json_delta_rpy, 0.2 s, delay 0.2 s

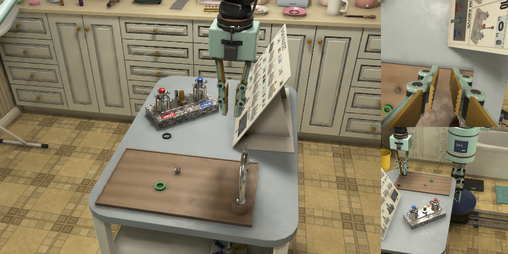R 810 -341 183, 1 1 -100, -2 -100 -1, 22. Base. Camera -140 -466 765, 80 21 -56, 23 -97 -3

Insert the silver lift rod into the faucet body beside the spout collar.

{"arm": {"position": {"x": -16.4, "y": -14.6, "z": -15.2}}}
